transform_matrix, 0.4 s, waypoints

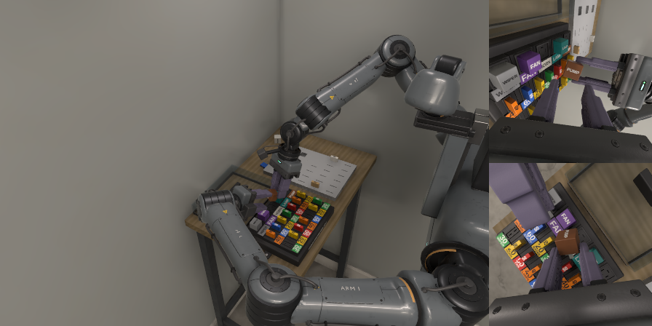R 524 -26 126, 12 32 -94, 85 -52 -7, 29. L 538 45 145, -34 -82 -47, -17 -44 88, 37. Base. Camera 170 738 948, 40 -66 -64, -88 -47 -7
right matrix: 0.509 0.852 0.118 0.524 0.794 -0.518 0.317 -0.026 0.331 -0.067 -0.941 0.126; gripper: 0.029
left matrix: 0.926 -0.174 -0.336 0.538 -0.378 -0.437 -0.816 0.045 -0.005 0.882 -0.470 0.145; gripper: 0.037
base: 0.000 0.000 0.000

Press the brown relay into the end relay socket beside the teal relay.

right matrix: 0.362 0.925 0.113 0.513 0.860 -0.378 0.342 -0.018 0.359 -0.026 -0.933 0.129; gripper: 0.023
left matrix: 0.926 -0.174 -0.335 0.538 -0.378 -0.437 -0.816 0.044 -0.004 0.882 -0.471 0.145
